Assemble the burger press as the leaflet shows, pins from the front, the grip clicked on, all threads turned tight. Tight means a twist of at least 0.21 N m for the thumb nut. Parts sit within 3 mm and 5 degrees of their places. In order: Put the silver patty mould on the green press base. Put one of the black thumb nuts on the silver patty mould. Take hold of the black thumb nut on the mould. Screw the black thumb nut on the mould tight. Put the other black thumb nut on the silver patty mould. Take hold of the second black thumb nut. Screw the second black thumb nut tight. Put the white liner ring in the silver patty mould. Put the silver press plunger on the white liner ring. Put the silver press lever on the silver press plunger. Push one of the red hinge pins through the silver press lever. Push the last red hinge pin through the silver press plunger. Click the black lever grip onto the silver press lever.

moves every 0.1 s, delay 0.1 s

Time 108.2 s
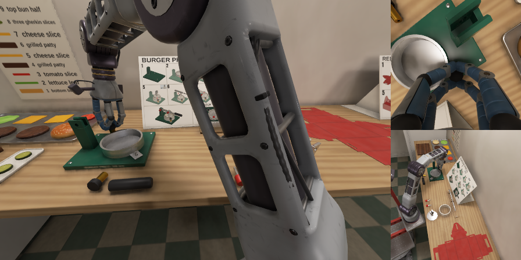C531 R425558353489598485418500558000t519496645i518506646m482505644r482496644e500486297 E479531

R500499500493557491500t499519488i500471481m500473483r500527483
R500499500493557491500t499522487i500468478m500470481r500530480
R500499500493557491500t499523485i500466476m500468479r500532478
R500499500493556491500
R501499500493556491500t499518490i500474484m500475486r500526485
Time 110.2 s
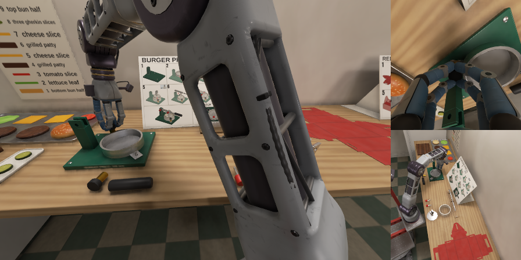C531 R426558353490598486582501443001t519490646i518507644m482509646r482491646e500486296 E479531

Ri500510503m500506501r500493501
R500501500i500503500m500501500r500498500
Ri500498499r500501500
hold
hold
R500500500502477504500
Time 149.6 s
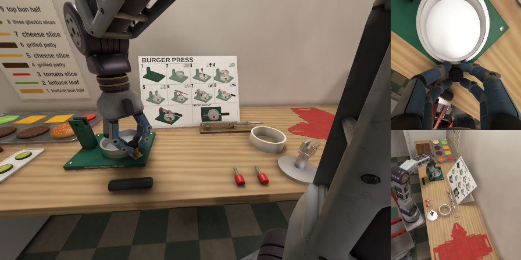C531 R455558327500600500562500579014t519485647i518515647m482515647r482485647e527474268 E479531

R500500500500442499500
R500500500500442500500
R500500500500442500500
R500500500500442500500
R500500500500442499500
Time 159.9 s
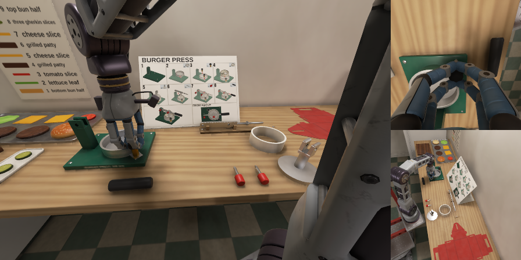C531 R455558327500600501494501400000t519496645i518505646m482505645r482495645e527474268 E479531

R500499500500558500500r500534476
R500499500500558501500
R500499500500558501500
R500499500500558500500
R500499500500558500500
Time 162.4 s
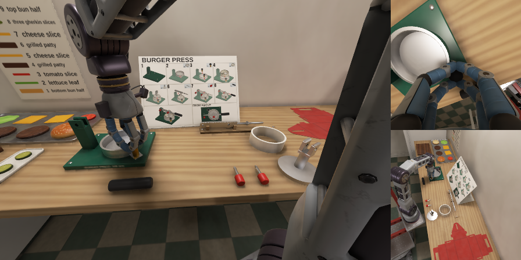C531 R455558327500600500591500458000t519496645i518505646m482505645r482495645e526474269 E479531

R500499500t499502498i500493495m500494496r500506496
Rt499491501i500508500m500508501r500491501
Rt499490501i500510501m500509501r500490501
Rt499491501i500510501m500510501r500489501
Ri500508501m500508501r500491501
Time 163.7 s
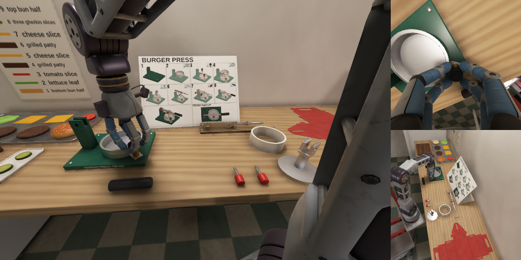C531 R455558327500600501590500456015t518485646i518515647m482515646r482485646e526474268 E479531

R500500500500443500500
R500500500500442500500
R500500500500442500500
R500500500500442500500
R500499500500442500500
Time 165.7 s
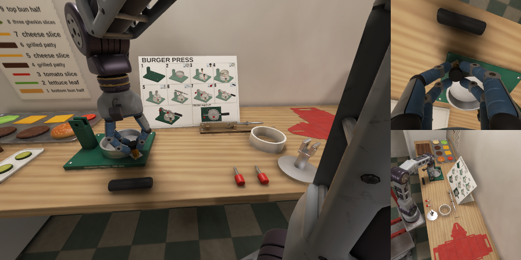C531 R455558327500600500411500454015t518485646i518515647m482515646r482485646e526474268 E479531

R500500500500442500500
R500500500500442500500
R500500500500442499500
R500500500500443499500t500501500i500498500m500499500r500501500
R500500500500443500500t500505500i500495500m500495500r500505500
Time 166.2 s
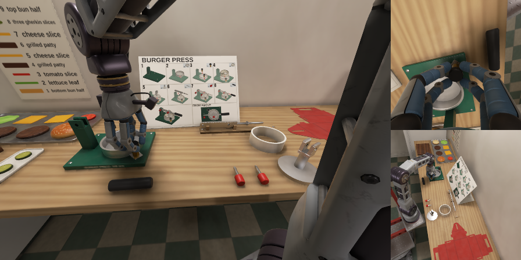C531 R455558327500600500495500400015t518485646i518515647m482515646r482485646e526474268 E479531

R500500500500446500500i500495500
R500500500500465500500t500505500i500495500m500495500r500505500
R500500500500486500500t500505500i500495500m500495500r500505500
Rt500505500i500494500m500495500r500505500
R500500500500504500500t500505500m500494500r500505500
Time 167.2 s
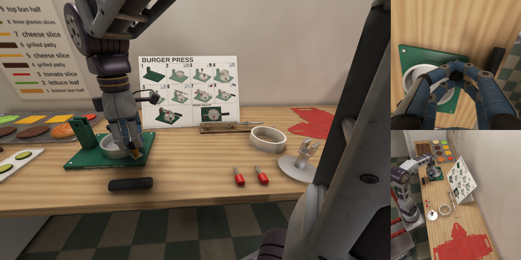C531 R455558327500600500516500401000t519495646i518505647m482505646r482495646e526474269 E479531

R500499500500557501500
R500499500501557501500t499525484i500464474
R500499500500557500500
R500499500500557500500
R500499500500557500500
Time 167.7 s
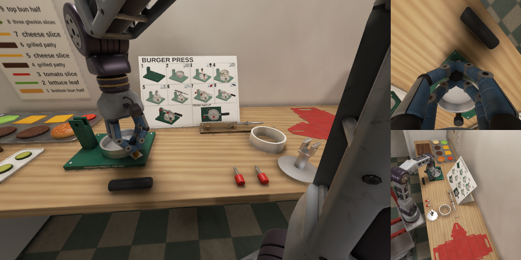C531 R455558327500600501424500435000t519495646i518505646m482505646r482495646e526474268 E479531

R500499500500557501500
R500499500500557501500
R500499500500557500500
R500499500500557500500
R500499500501557500500
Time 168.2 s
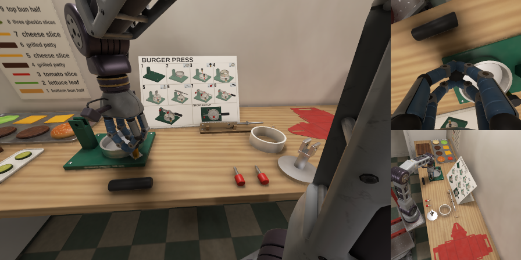C531 R455558327500600500405500531000t519495646i518505646m482505646r482495646e526474269 E479531

R500499500501557500500
R500499500500556501500
R500499500500556501500
R500499499500557500500
R500499499500557500500
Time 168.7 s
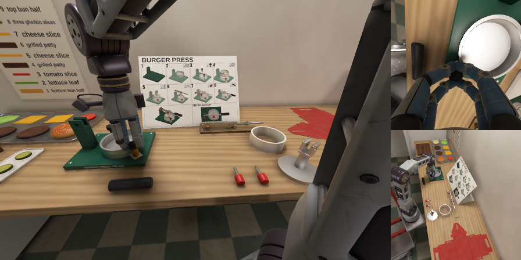C531 R455558327500600500477500597000t519495646i518505646m482505646r482495646e526474268 E479531

R500499500500557500500
R500499500500557500500
R500499500500557500500
R500499500501553501500
R500499500501534500500
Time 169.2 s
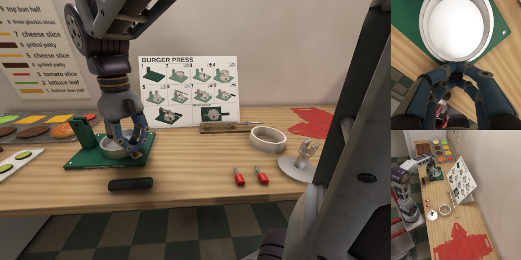C531 R455558327500600500571500570000t519495646i518505646m482505646r482495646e526474269 E479531

R500499500500514500500
hold
R500499500
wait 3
R500498500
hold
hold
R500498500500523500500
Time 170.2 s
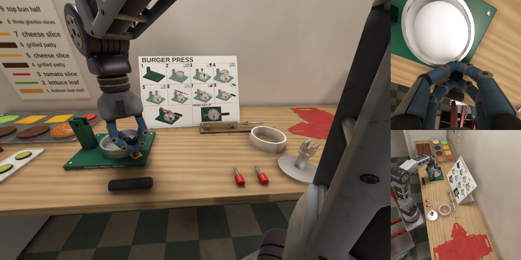C531 R455558327500600500589500546000t519495646i518504646m482505646r482496646e526474268 E479531

R500498500500542500500
R500498500500533500500
R500498500500513500500
hold
hold
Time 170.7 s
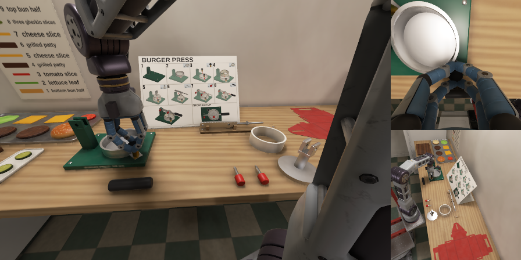C531 R455558327500600500600500508000t519494646i518503646m482506646r482497645e526474269 E479531

hold
hold
R499498500500514501500
R499498500500524501500
R500498500500519500500
hold
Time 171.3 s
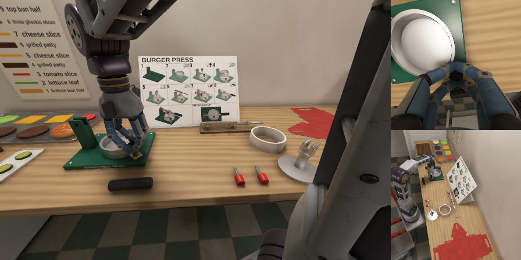C531 R455558327500600500599500489000t519494646i518503646m482507647r482498645e526474268 E479531

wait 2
Rt499524486i500470478m500466477r500528480
Rt499510493i500486490m500482489r500512491
Rt499494499i500507499m500503498r500492500
Rt499489500i500515501m500510500r500484502
R499497500501502500500i500518502r500481503
Rt500494501i500521503r500478504
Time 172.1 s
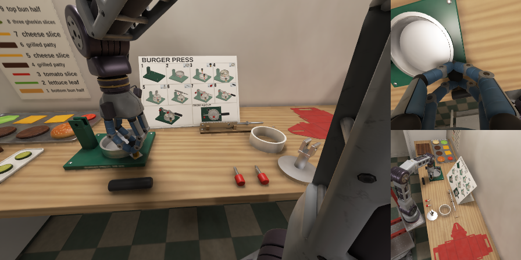C531 R455559327500600500599500486000t519488646i518503644m482512646r482498643e526474269 E479531

Ri500522503r500475504
Ri500508501r500491501
Ri500498500r500502500
Ri500494500r500506500
hold
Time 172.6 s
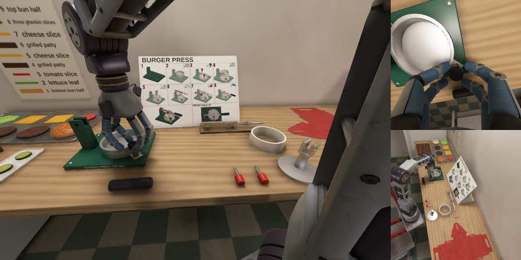C531 R454558327500600501599500485026t518482647i518523647m482518647r482477647e526474268 E479531

hold
hold
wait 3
R500501500
hold
hold
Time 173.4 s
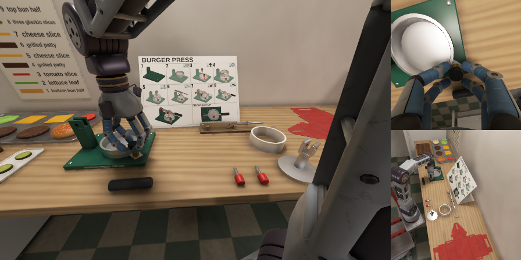C531 R455558327500600501599500485021t518482647i518518647m482518647r482482647e526474268 E479531

hold
R502494500
R504487501t500498500i500502500m500502500r500498500
R512482502502502500500t500495500i500505500m500506500r500495500
R521482504504505500500t500492500i500509500m500509500r500492500
R532485506506507499500t500490500i500511500m500511500r500490500
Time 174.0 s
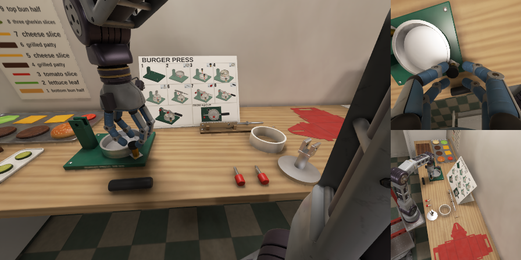C531 R458553327500600503599500483027t518478647i518521647m482521647r482479647e529474267 E479531

R539491508507508499500t500489500i500511500m500511500r500489500
R543495508507508499500t500489500i500511500m500512500r500488500
R544497509508509498500t500489500i500511500m500512500r500488500
R543498509508508497500t500489500i500512500m500512500r500488500
R543498509508508497500t500489500i500512500m500512500r500488500
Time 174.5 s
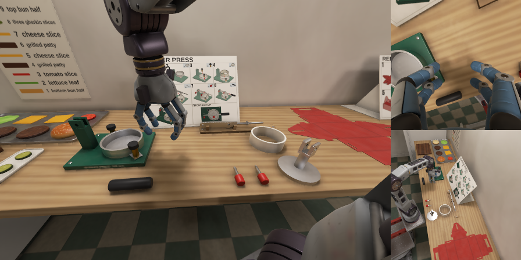C531 R479549332503599515595501469060t518461647i518538647m482538647r482462647e541473256 E479531

R543499509507508497500t500489500i500512500m500512500r500488500
R543500509507508497500t500489500i500512500m500511500r500488500
R543500508507508497500t500489500i500512500m500511500r500489500
R543500508507508497500t500489500i500512500m500511500r500489500
R543501509507508496500t500488500i500511500m500512500r500489500
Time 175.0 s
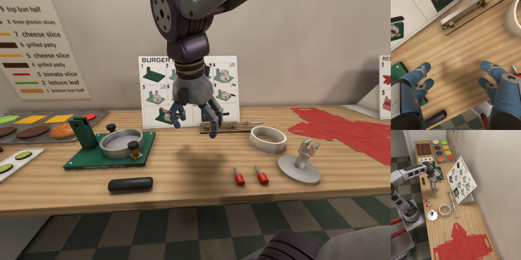C531 R502548337510596526590502456097t518444647i518556647m482556647r482444647e548475244 E479531

R543501509507507495500t500490500i500511500m500512500r500489500
R543500509507507495500t500492500i500508500r500491500
R542501509506507496500t500495500
R543501509506507496500t500498500
R543501510506507495500m500501500
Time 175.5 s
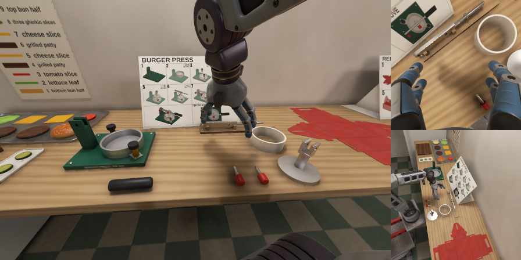C531 R525549341520592535583502445124t518429647i518570647m482569647r482430647e548477234 E479531

R543501509506507494500
R542502509505507494500
R543501509505506495500
R543502510505506495500
R541502510505506494500
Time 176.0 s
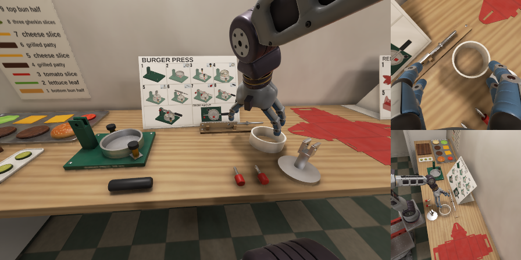C531 R548549346532586540576501435124t518430647i518570647m482570647r482430647e542478229 E479531

R538502509504506494500
R529501506503504496500
R519501505502503497500
R509500503
hold
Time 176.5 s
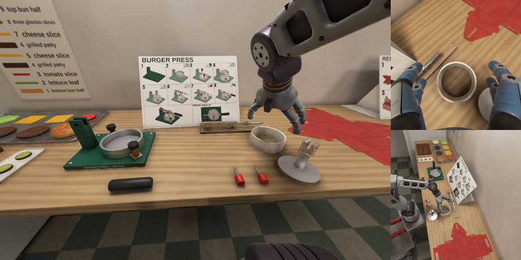C531 R563550350541581541571500429124t518430647i518570647m482570647r482430647e536477231 E479531

hold
hold
R500508500
R499516500
R499523500
R499524500501499500500
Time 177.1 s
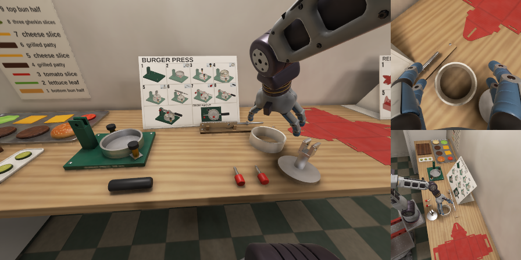C531 R563553350542581541571500429124t518430647i518570647m482570647r482430647e536477232 E479531

R500519501
R500511500
R500505500
hold
hold
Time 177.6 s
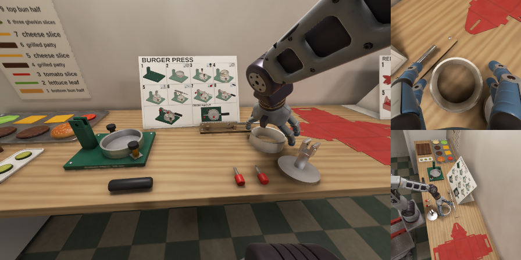C531 R563561350541581542571500430124t518430647i518570647m482570647r482430647e536476235 E479531

hold
Rt500504500i500498500m500497500r500502500
Rt500507500i500494500m500494500r500506500
Rt500510500i500491500m500491500r500508500
Rt500506500i500497500m500497500r500504500
Rt500505501i500491502m500490502r500509502
Rt500515502i500475502m500474502r500525502
Rt500526501i500458499m500457499r500542499
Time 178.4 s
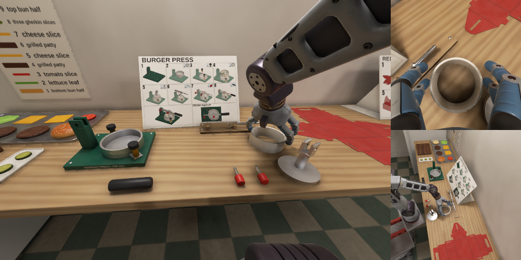C531 R563561350541581542571500430105t518440647i518561648m482562647r482438648e536476235 E479531

Rt500525499i500461496m500455497r500544497
Rt500513499i500479497m500458498r500541498
Rt500478498i500533499m500499498r500501498
hold
Rm500498498r500502498
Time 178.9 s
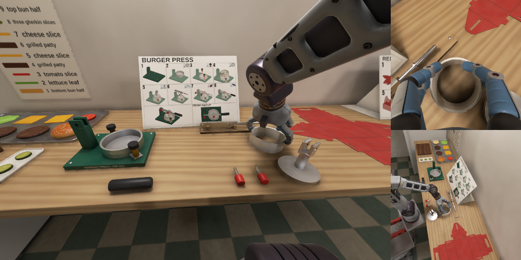C531 R563561350541581542571500430049t518461648i518526648m482560648r482440648e536476235 E479531

hold
Rm500496500r500504500
hold
Rm500495501r500505501
Rm500494501
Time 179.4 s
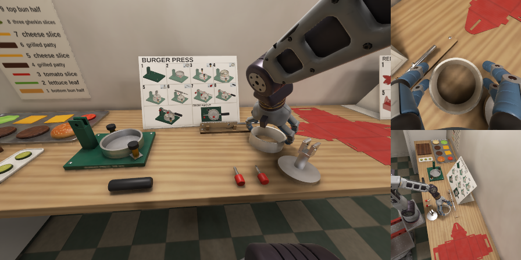C531 R563561350541581542571500430101t518442646i518558647m482561645r482439645e536476235 E479531

Rr500506501
Rm500494502
Rm500493502r500507502
R500499500
R500497500m500492502r500507502
R500493500r500508502
R500487500
R500481500m500491501r500509501
R500477499
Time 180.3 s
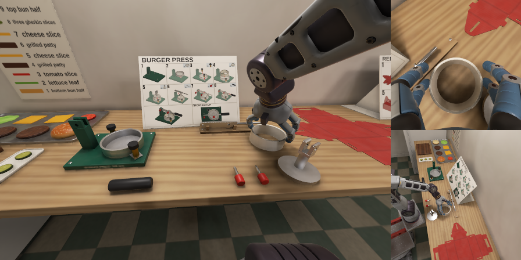C531 R563558350541581542571500430101t518442646i518558647m482560647r482439647e536477234 E479531

R500478500r500510501
R500483500m500490501
R500490500
Rr500510501
R500499500m500489501r500511501
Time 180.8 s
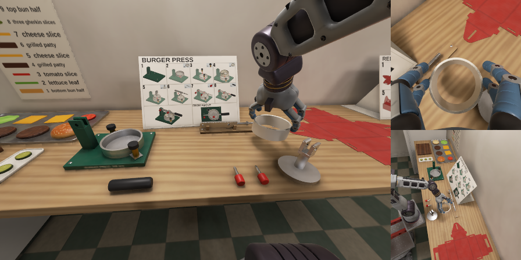C531 R563549350541581542571500430101t518442646i518558647m482560646r482440646e536477231 E479531

hold
hold
R493497499500498500500m500488501r500512501
R484494498499495500500
R471490498500490500500
R459490497500485501500m500487501
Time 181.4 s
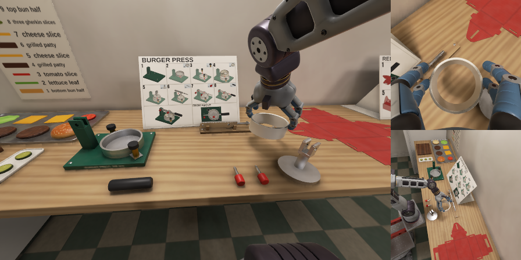C531 R559547349539581544575500434101t518441646i518558647m482560646r482440646e537478229 E479531

R450490496500482501500r500513501
R447492496500481500500r500513502
R446494496499480500500m500486501
R445495496499480501500r500514502
R445496497500480501500
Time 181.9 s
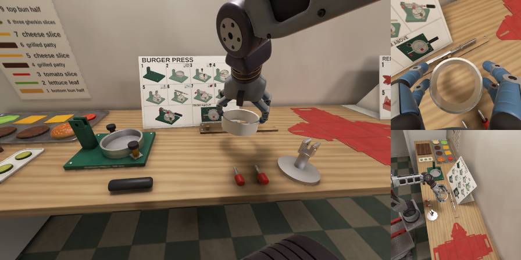C531 R532543348524581554592499461101t518441646i518558647m482560646r482440646e548480225 E479531

R445497496500480501500
R445498496499480501500m500486501r500515501
R444498497499480501500r500516502
R444498497500480501500m500485502
R445498497500479501500
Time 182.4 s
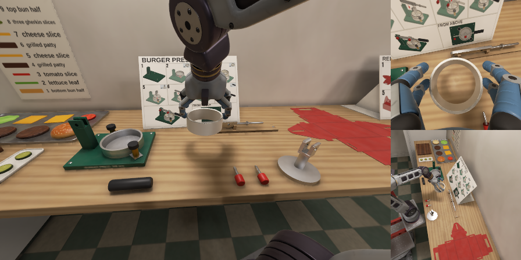C531 R503541346504581559600499495101t518441646i518558647m482560646r482440646e556479232 E479531

R445499497500479501500r500516501
R445499497499480500500m500484502r500516501
R444500497499480500500r500517501
R444500497500480501500m500483502
R444501497500480501500
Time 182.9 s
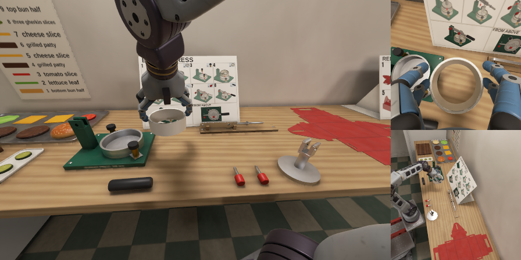C531 R474541344483581556595499530101t518441646i518558647m482561646r482441646e553476244 E479531

R445502497500480501500m500482501
R445504498499480501500
R447506498500480501500m500481501
R455511499500483501500
R466513499500487501500r500518501
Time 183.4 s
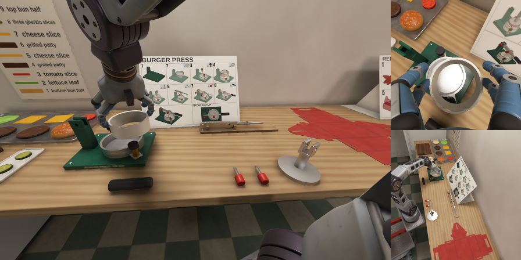C531 R445543343465581547579499561101t518441646i518558647m482560646r482440646e542473256 E479531

R480513499500492500500m500481501
R491509500
R497505500m500480502
Rr500519502
hold
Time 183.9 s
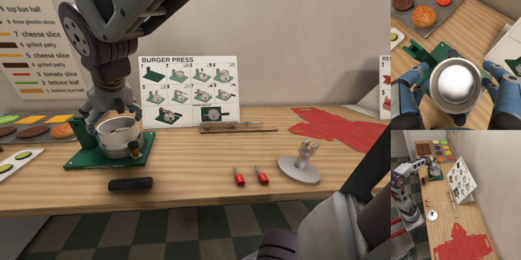C531 R438548342461581543573499568101t518441646i518558647m482560646r482440646e536473261 E479531

hold
R502502499504500505500m500480501r500520502
R504504497508500509500
R503504497507500507500m500479501
R501505498r500521501
R501506499
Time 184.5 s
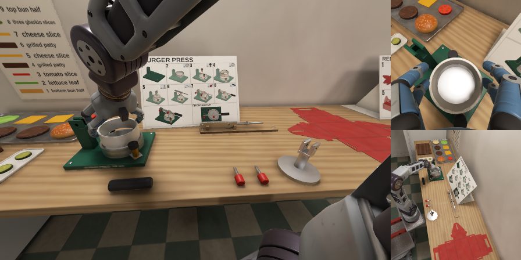C531 R438549342454574549573500568101t518441646i518558647m482559647r482440646e540473258 E479531

R502506498
R502507498
R500508499499500500500r500522501
R498510502497500497500m500478501
R497510504495500495500
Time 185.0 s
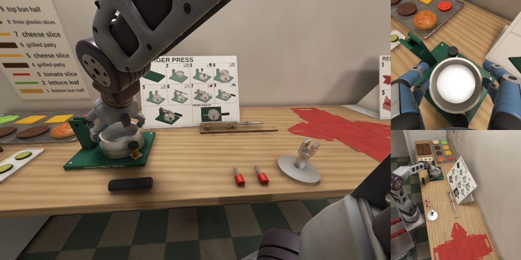C531 R439553341454575549573500568101t518441646i518558647m482560647r482440646e540473258 E479531

R497509503494500495500
R497507502496500496500r500523501
R499505501498500498500
R500503501m500477501
hold
